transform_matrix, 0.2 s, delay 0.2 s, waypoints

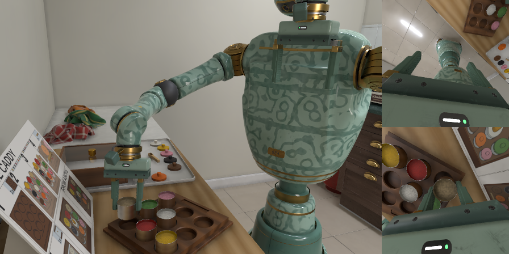R 619 -149 891, 17 16 -97, 70 -72 0, 49. L 358 152 1222, -1 -1 -100, 0 -100 1, 110. Base. Camera 988 446 1296, -68 -68 -27, -71 70 2
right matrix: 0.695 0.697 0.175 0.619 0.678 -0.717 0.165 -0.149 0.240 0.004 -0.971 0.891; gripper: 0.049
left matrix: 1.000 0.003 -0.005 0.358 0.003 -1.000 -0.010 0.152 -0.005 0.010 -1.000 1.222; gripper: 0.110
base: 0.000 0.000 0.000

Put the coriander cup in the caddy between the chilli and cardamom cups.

right matrix: 0.689 0.702 0.182 0.622 0.681 -0.712 0.171 -0.138 0.250 0.006 -0.968 0.876; gripper: 0.039
left matrix: 1.000 0.003 -0.001 0.357 0.003 -1.000 0.000 0.151 -0.001 0.000 -1.000 1.222
